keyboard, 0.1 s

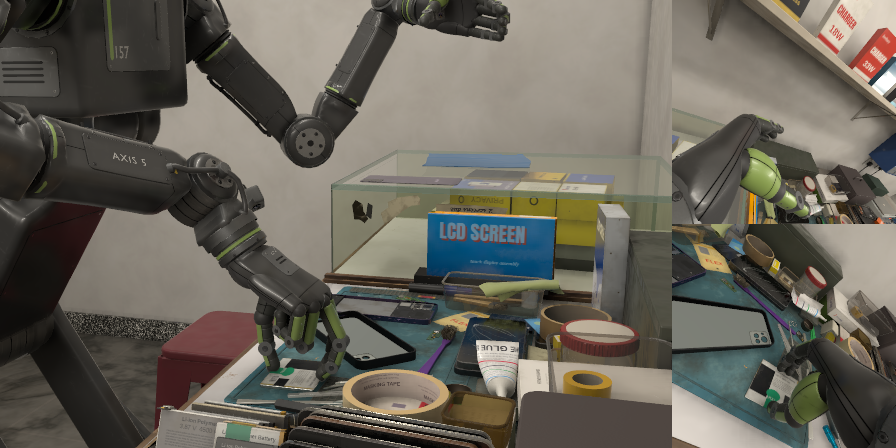R -45 328 792, 0 100 0, 96 0 -29, 44, tips 15 16 124, 23 74 125, 7 77 126, -10 43 57, -22 42 51. L 195 -68 1190, -6 32 -94, -99 8 9, 96, tips 15 12 123, 21 -106 124, 4 -106 125, -13 -107 122, -28 -104 102. Base. Camera 349, 0 21 98, 100 1 0

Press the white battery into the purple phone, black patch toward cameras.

R> r4 x15
